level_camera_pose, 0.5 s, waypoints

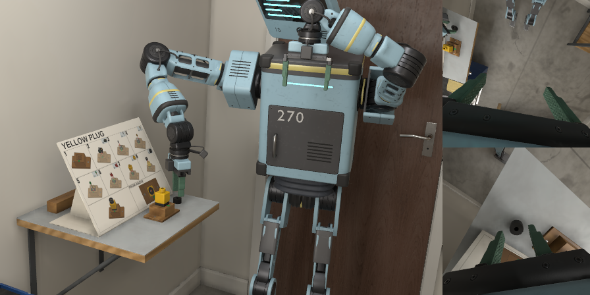R -116 668 1779, 0 100 1, 39 1 -92, 46. L 260 251 1600, 0 100 0, 96 0 -29, 110. Base. Camera 714, 1 27 96, 100 -5 0
R471667695500600501539501408046 L565563650500600500596500471110 B500500500

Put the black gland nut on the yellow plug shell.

R471674695500600501539501408046
